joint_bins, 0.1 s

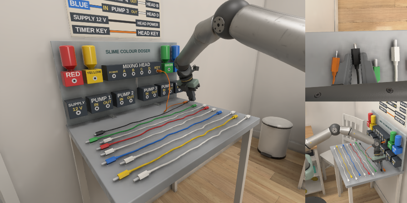R joints 7 59 -20 61 -8 54 74, 693 -287 38, 3 -42 -91, -100 -6 0, 13. Torso joints 432. Camera 127 422 287, 76 -58 -28, -61 -79 -4

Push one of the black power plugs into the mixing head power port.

126 113 129 149 125 117 119 1 128
